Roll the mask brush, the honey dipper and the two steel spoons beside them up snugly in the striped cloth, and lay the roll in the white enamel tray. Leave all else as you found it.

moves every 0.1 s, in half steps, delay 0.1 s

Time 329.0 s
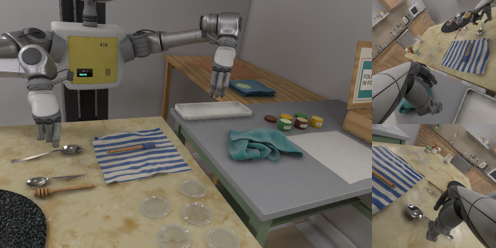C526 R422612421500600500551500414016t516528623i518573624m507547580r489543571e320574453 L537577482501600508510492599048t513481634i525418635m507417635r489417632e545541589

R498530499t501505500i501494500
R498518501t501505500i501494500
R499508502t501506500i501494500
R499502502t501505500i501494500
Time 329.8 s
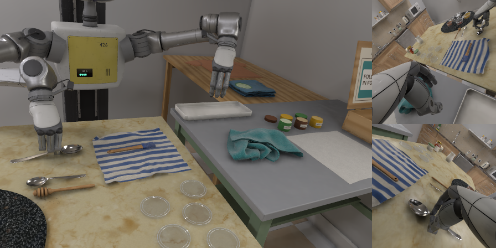C526 R422618421500600500551500414000t518540623i519559625m507547580r489543571e320578453 L537577482501600508510491599048t513481634i525418635m507417635r489417632e545541589

Rt500503498i501496497
Rt501507497i502493496m500500497r500500497
Rt501509496i502491495
R498496501t500506498i500494498m500500496r500500497
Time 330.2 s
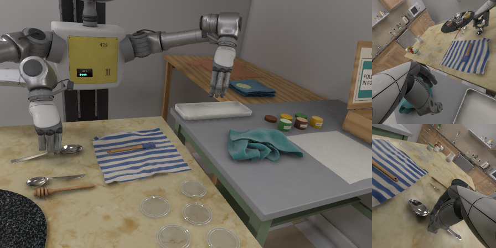C526 R422618421500600500551500414000t518542622i520558623m507547578r489543570e320578453 L537577482501600508510491599048t513481634i525418635m507417635r489417632e545541589

R498484501t500503499i500497499m500500497r500500497
R499462502t500503499m500500497r500500497
R501428502t500504499i501497499m500500497r500501498
R507406504e517448492
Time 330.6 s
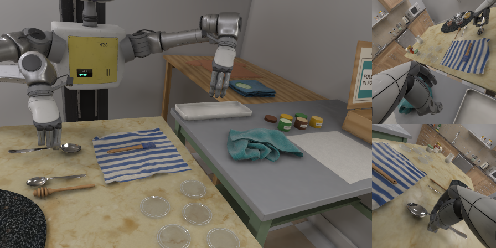C526 R422613421500600500551500414000t518543622i520557623m507547574r489544566e320576453 L537577482501600509510491599048t513481634i525418635m507417635r489417632e545541589

R532416511e541456486
R561446519t500504498i500496498e570476480 Le499498496
R591476525500502500500e594496476
R607492527
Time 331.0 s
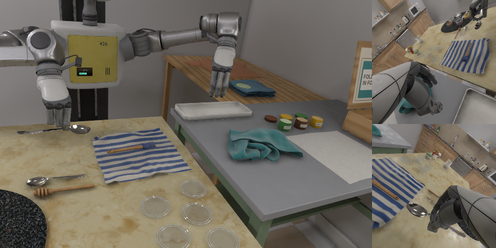C526 R430599423500600500551500414000t518543622i520557624m507547573r489544565e327568450 L537577482501600509510491599048t513481634i525418635m507417635r489417632e545540589

R613496533500504500500
R611500535
R611500533
R610500530499502498500
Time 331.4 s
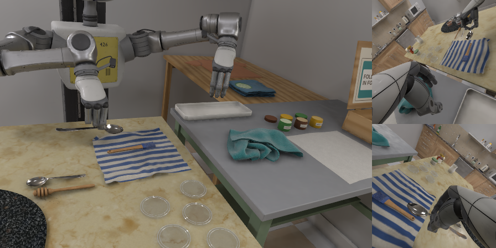C526 R454599429499600501549501413000t518543622i520557624m507547573r489544565e351569447 L537577482501600509510491599048t513481634i525418635m507417635r489417632e545541589

R612500531499504498500e613496512
R607502532
R594514528498502499500
R573534522
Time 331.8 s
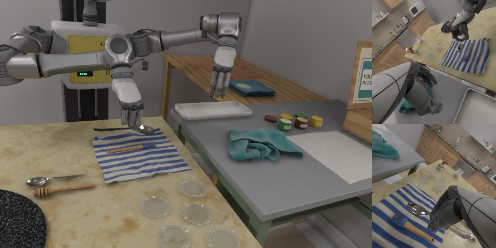C526 R477599436499600501548501412000t518543622i520557624m507547573r489544565e374568450 L538577482501600508510491599048t513481634i525418635m507417635r489417632e545540589

R542558512499502498500
R515578504
R498568499t500505499
R496548499
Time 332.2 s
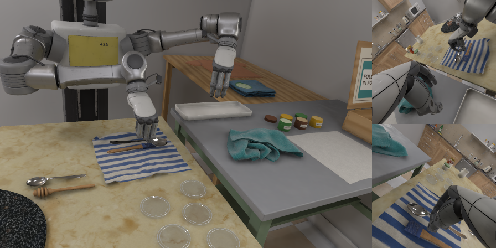C526 R485612438499600500547501412000t518543622i520557624m507547573r489544565e385574453 L537577482501600508510491599048t513481634i525418635m507417635r489417632e545540589

R498522499
R498508501
Rt500505498i501495498e498496499
Rt500505498
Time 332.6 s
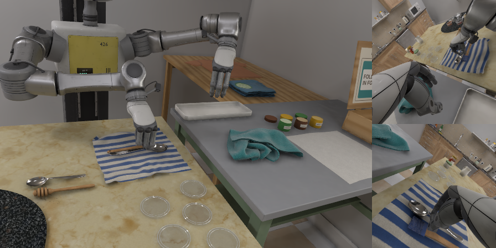C526 R485617438500600500547500412000t518543622i519557624m507547573r489544565e384578453 L538577482501600508510492599048t513481634i525418635m507417635r489417632e545540589

Rt500505498
Rt500504498i501496498
R498498501t500501499i500499499
Rt500499500i500501500
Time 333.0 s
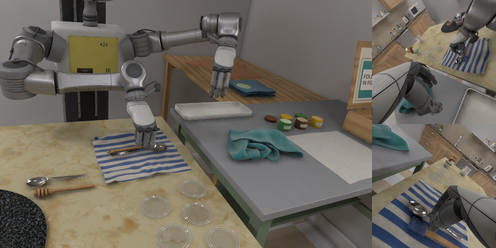C526 R485617438500600500547500412000t518543622i520557624m507547573r489544565e384577453 L538577482501600508510492599048t513481634i525418635m507417635r489417632e545541589

hold
Rt500499500i500501500
Rt500499500i500502500
Rt499497500i499504500
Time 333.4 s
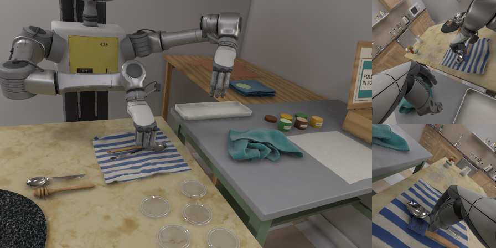C526 R485617438500600500547500412000t518542622i520558624m507547573r489544565e384577453 L538577482501600508510491599048t513481634i525418635m507417635r489417632e545541589

Rt499494500i499507500m500500502r500499503
Rt499491500i499509500r500499504
Rt499491500i499509500m500500502r500499504
Rm500500502r500500503
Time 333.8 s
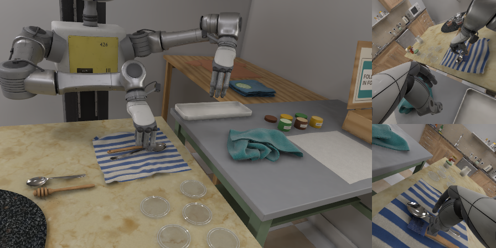C526 R485617438500600500547500412004t517536622i519565624m507547574r489543568e384577453 L537577482501600508510492599048t513481634i525418635m507417635r489417632e545541589

Rm500500505
hold
R498496499m500500504r500500501
hold
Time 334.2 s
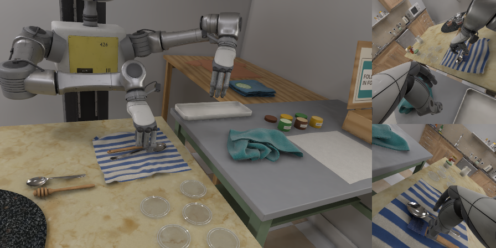C526 R485617438500600500547500412012t516530622i518571624m507547579r489543571e384577453 L538577482501600508510492599048t513481634i525418635m507417635r489417632e545541589

R498494501
R496488501
R494462498
R488438492
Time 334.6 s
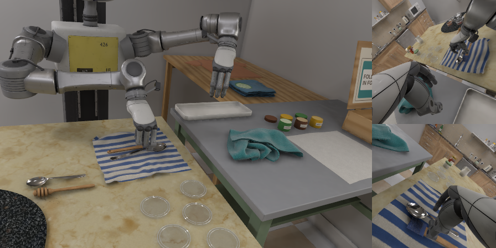C526 R485615438500600500547500412012t516530622i518571624m507546580r489543571e384577453 L538577482501600508510492599048t513481634i525418635m507417635r489417632e545541589

R467442476
R446466456
R428488439e433492481
R420496430
